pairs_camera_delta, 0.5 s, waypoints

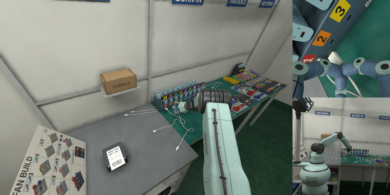R 258 99 1008, -38 20 90, 43 90 -3, 0, tips 0 -7 131, 8 4 132, -7 4 132. Base. Camera 731, 0 -81 -59

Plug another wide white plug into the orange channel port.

position x=-6 y=+2 z=+25 rotation rx=+0.6 ry=+1.7 rz=+1.7 grip=-1 thumb thumb_x=+0 thumb_y=+5 thumb_z=-3 index index_x=-7 index_y=-3 index_z=-5 middle middle_x=+9 middle_y=-5 middle_z=-7 | base forward=+0 left=+0 turn_left=+0.0
